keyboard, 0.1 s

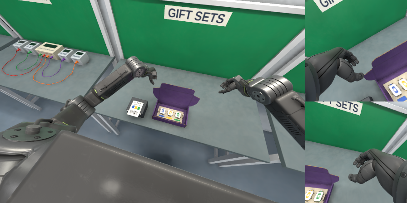R 335 421 340, -36 90 24, 55 0 84, 29, tips 13 19 104, 18 61 105, 3 61 105, -10 61 102, -23 63 92. L 9 498 467, 27 96 -8, -28 0 -96, 30, tips 13 -18 104, 17 -60 105, 4 -61 105, -10 -61 102, -24 -63 92. Base. Head 17 57. Camera 745, 0 84 54, 100 0 0

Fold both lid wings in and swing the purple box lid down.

R> a11 f20 w10 k1 q3 l2 L> d1 f5 x1
